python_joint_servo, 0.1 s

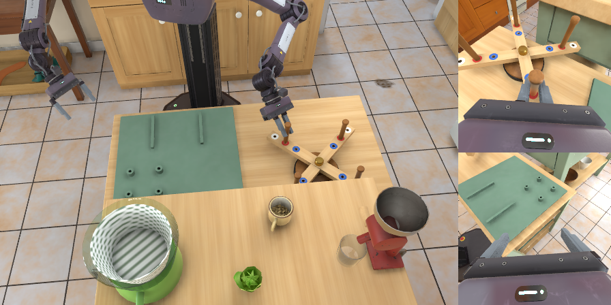R joints 81 76 -97 98 -40 25 -131, 528 -273 190, 31 64 -71, 92 -38 6, 110. L joints -33 47 12 117 3 -62 -112, 444 503 134, 54 55 -64, 71 -71 -1, 17. Torso joints 693. Camera 1347 530 1268, -55 -16 -82, -23 97 -3
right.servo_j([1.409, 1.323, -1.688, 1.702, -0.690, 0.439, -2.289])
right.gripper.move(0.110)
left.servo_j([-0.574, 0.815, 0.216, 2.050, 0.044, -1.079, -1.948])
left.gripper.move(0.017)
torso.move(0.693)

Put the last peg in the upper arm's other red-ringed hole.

right.servo_j([1.410, 1.322, -1.688, 1.701, -0.691, 0.439, -2.289])
left.servo_j([-0.571, 0.827, 0.186, 2.030, 0.068, -1.065, -1.942])
left.gripper.move(0.000)
